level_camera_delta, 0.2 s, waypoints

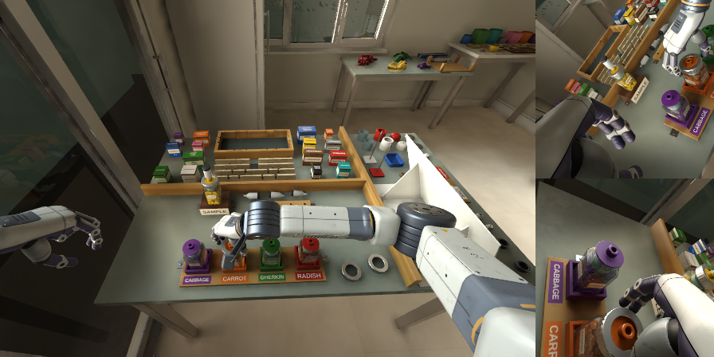R -104 576 289, 1 100 0, -85 1 52, 68, tips 15 6 124, 24 88 125, 7 88 125, -10 41 66, -21 39 60. L -360 395 187, 0 100 0, -46 0 -89, 26, tips 15 -26 124, 23 -67 125, 6 -67 125, -10 -40 66, -21 -39 60. Base. Camera 698, 0 72 70, 100 0 0

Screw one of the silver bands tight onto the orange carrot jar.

R500499500499452501501t500500500i500501500m500500500l500500499 L500500500500500500501t501500499i500500500m500500500r500500500l500500500 B500500500
